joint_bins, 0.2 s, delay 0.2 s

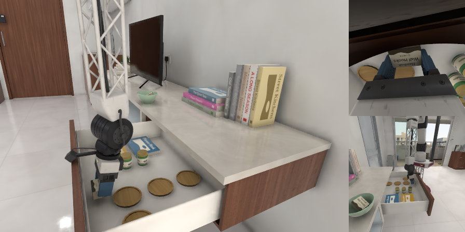R joints -17 23 40 111 40 15 -158, 526 183 45, -17 13 -98, 70 71 -3, 58. Camera 98 -168 465, 90 27 -33, 30 -95 5

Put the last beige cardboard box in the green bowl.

130 123 120 129 118 129 137 137
